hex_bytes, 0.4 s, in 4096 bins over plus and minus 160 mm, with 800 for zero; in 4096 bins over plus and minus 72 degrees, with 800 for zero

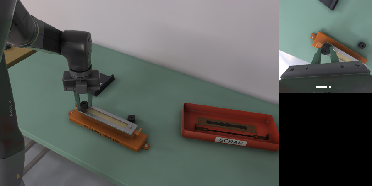R -152 586 635, 0 100 0, 99 0 14, 27. Camera 666, 4 64 77, 100 -6 0

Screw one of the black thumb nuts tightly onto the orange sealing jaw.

8008008008008008089EC
